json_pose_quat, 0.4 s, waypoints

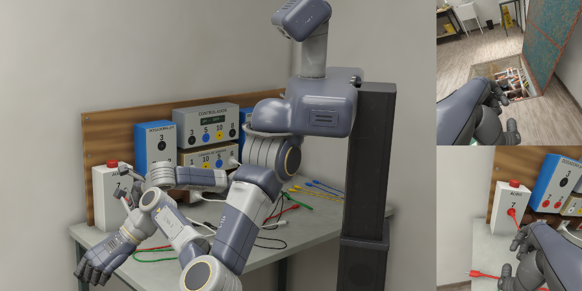R 577 -97 157, 46 2 -89, 41 -89 19, 13, tips 17 27 106, 17 67 107, 6 43 74, -10 40 66, -21 39 59. L 486 273 140, 39 -16 -91, -43 -90 -2, 12, tips 17 -27 106, 17 -66 108, 7 -43 74, -10 -40 66, -21 -39 60. Base. Camera -121 1257 769, 28 -92 -26, -95 -30 1
{"right": {"position": [0.577, -0.097, 0.157], "rotation": [0.047, 0.945, 0.228, 0.230], "gripper": 0.013, "thumb": [0.017, 0.027, 0.106], "index": [0.017, 0.067, 0.107], "middle": [0.006, 0.043, 0.074], "ring": [-0.010, 0.040, 0.066], "little": [-0.021, 0.039, 0.059]}, "left": {"position": [0.486, 0.273, 0.140], "rotation": [0.037, 0.952, -0.218, 0.214], "gripper": 0.012, "thumb": [0.017, -0.027, 0.106], "index": [0.017, -0.066, 0.108], "middle": [0.007, -0.043, 0.074], "ring": [-0.010, -0.040, 0.066], "little": [-0.021, -0.039, 0.060]}, "base": [0.000, 0.000, 0.000]}

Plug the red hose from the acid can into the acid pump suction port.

{"right": {"position": [0.641, -0.082, 0.030], "rotation": [-0.092, 0.905, 0.330, 0.251], "middle": [0.006, 0.044, 0.075]}, "left": {"position": [0.486, 0.272, 0.141], "gripper": 0.013}}
